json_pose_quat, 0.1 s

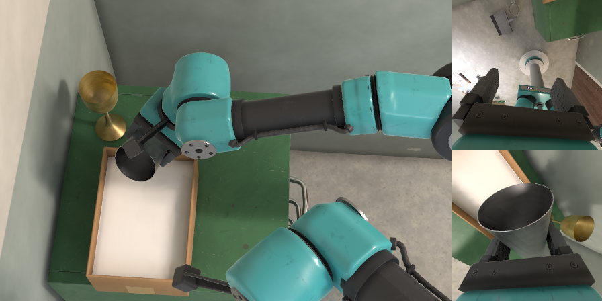R 867 24 194, 38 28 -88, 92 -14 35, 63. L 563 244 396, 0 0 -100, 0 -100 0, 94. Camera 539 415 1285, 18 -36 -92, -89 -45 1
{"right": {"position": [0.867, 0.024, 0.194], "rotation": [0.026, 0.716, 0.653, 0.243], "gripper": 0.063}, "left": {"position": [0.563, 0.244, 0.396], "rotation": [0.001, 1.000, 0.000, 0.000], "gripper": 0.094}}

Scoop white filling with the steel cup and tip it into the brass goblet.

{"right": {"position": [0.861, 0.046, 0.188], "rotation": [0.098, 0.687, 0.703, 0.157], "gripper": 0.053}}
